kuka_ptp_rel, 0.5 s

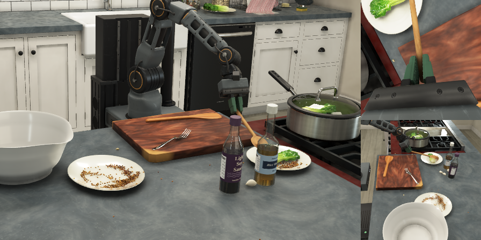R joints -18 11 109 -26 35 -126, 542 109 1037, 51 -10 -85, -28 -96 -5, 11. Torso joints 470. Camera 2032 -1020 1638, -81 49 -33, 50 86 5

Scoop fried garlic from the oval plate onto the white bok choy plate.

PTP_REL {A1 -4.51, A2 7.17, A3 -9.40, A4 -7.10, A5 11.45, A6 -8.03}
GRIP(0.0)
